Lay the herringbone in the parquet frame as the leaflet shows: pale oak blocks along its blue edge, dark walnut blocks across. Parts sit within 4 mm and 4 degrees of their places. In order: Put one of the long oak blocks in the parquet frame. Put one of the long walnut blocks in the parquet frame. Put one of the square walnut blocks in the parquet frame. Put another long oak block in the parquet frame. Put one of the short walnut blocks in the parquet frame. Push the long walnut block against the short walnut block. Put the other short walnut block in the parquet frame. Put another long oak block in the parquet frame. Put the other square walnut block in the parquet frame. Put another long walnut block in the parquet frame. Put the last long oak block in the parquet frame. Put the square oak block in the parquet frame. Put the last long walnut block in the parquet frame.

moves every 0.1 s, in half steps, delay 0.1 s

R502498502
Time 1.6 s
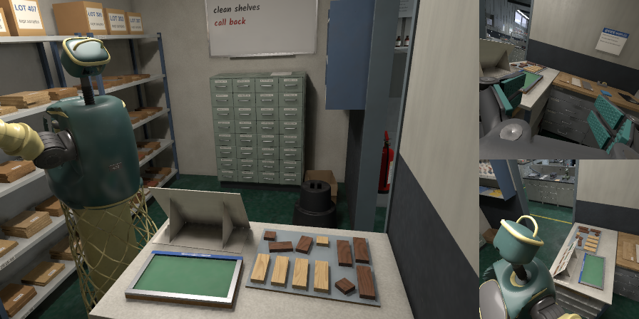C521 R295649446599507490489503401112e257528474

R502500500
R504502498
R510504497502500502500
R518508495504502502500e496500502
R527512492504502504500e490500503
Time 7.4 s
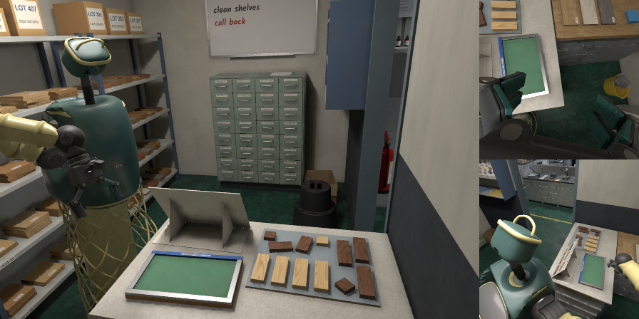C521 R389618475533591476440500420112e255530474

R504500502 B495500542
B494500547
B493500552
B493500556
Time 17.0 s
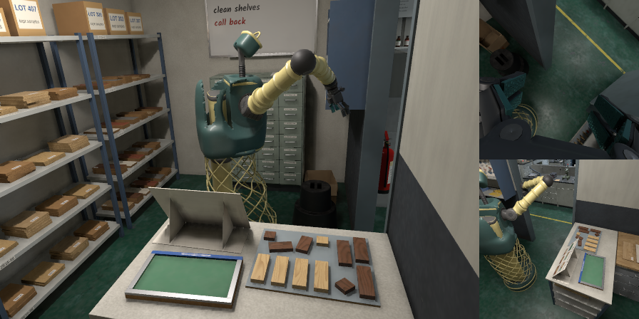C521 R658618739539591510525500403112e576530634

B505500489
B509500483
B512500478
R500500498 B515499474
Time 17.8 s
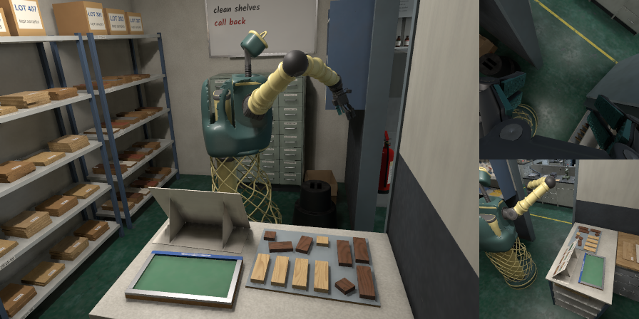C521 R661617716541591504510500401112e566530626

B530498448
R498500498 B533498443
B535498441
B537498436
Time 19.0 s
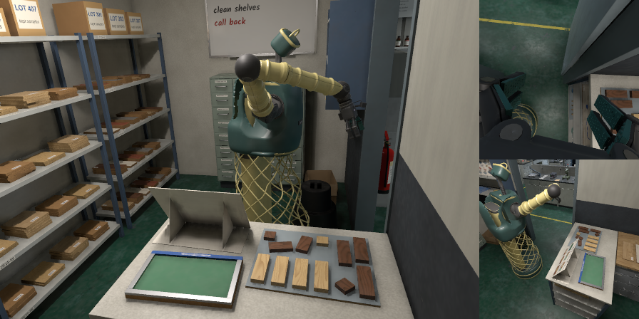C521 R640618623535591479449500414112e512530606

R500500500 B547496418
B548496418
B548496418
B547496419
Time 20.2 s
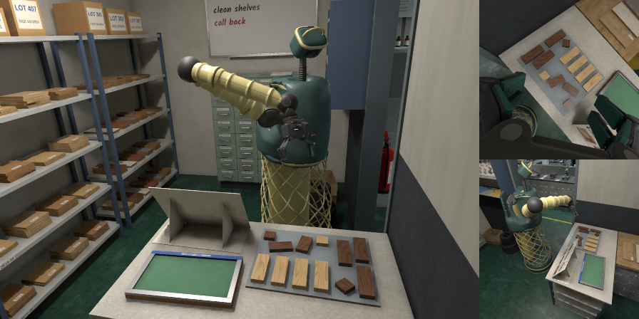C521 R554618555512591461404500470112e447530630

B532498448
B530498453
R504500500 B527498457
B524499463
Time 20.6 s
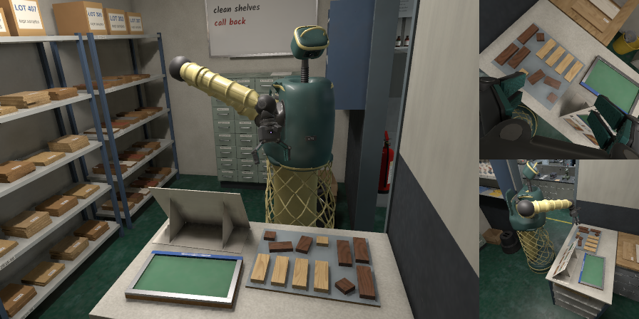C521 R527618549505591460401500488112e435530642

B521499469
B518499472
B515499476
R502498500 B511499481
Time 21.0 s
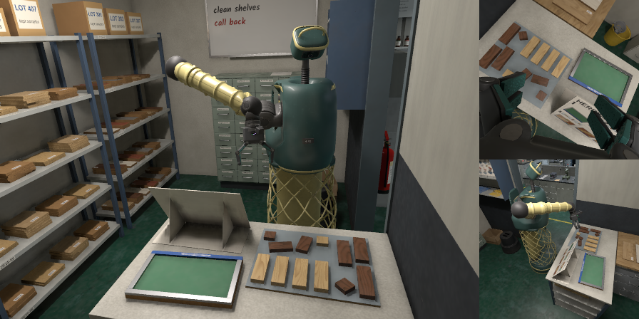C521 R512618547501591459400500498112e429530650

B508499487
R504498500 B505499491
hold
hold
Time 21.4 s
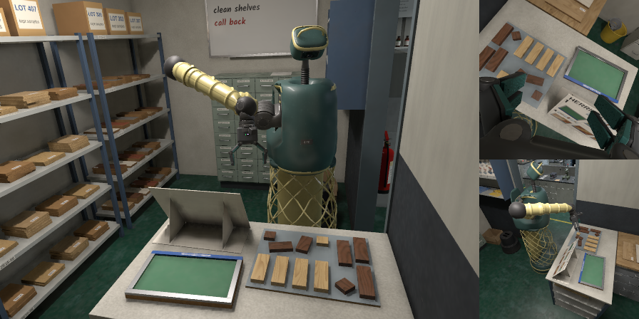C521 R507618547500591459400500501112e427530653

hold
R502500500
hold
hold
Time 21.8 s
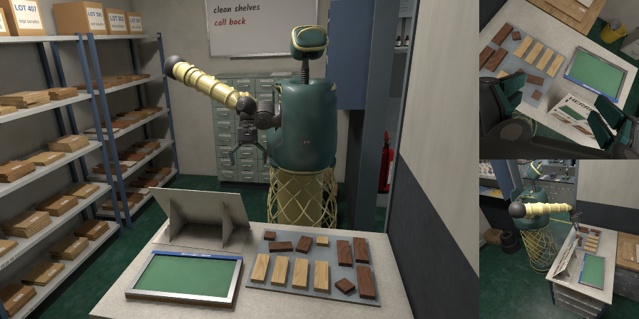C521 R507618547499591459400500502112e427530653

hold
R509508493500502500460 B500500500
R516518481500502500460
R529534464500504500460
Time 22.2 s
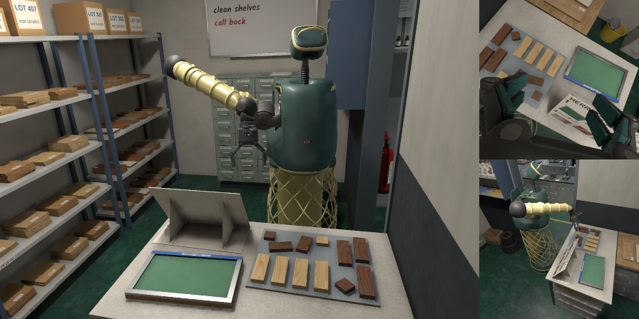C521 R507619546499591459400500503098e428529652

R538546451500506500477
R547558439498508500500
R553568432498510500500
R558572428498510500500
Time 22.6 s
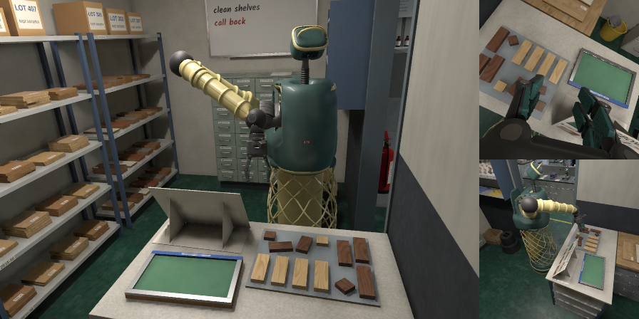C521 R516630535497591459400500508064e437524635

R558572426498510500500
R558572426498510500500
R558572428496510500500
R556572428496510500500
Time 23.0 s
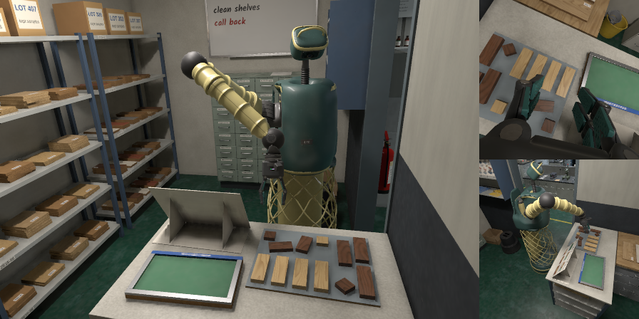C521 R529646518493591460401500516064e455525609

R556572426498510500500
R556574428498510500500
R553580432496510500500
R547588439496508500500
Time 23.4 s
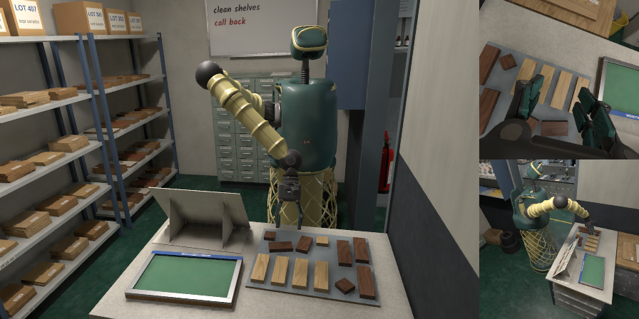C521 R541663503490591460403499524064e472533587

R538592451498506500500
R525588466
R514578481
R505558492
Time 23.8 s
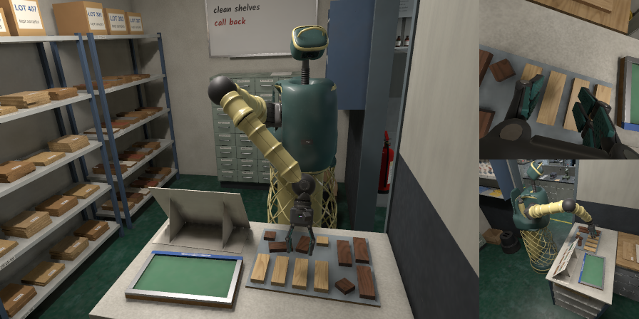C521 R548683493488591460404499527064e484547572

R500538498
R500518500
hold
hold
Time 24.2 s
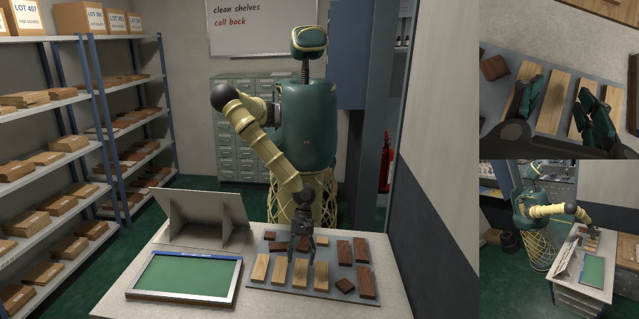C521 R548690492488590459404500527064e486554568

hold
hold
R500508500
R502518500
R502528502
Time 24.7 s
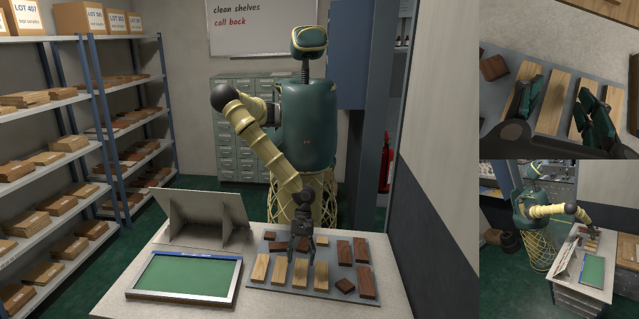C521 R548691492488590459404500527064e486554568

R500534500
R500534500500502500500
R500530502
R500524502498500500500
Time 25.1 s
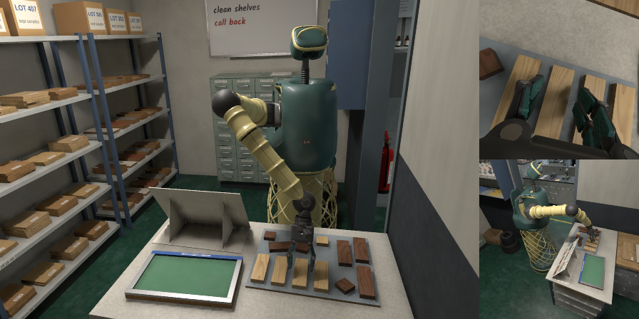C521 R549698492488591459404500528064e487559565

R500520502
R500512500
hold
R502500500
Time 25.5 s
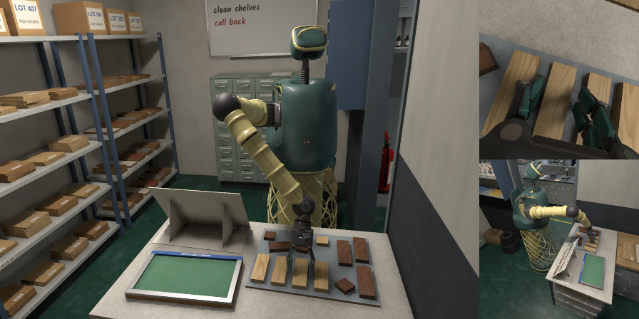C521 R548702493488590459404500527064e488563564

R502500500500500500475
hold
hold
hold
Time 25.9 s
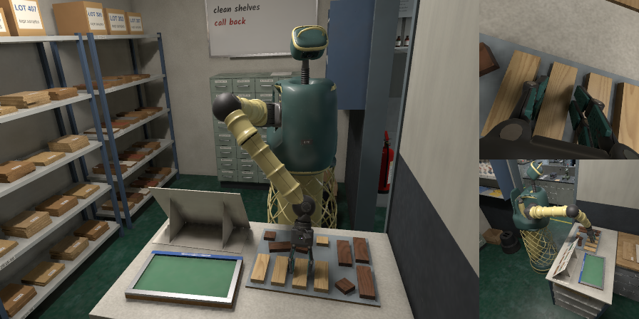C521 R548702492488590459404500527049e488563564

hold
hold
R500484502
R496464502
R486438503
